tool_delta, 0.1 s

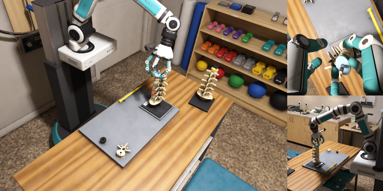R 121 644 867, -21 91 -36, 49 42 76, 58, tips 0 -37 147, 35 -11 146, 22 30 146, -22 30 147, -35 -12 146. Base. Camera 921, 6 68 73, 100 -8 0

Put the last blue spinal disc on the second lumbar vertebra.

R501505510500500500485t500500501i500500500m492499499r508499499l500500500 B500500500
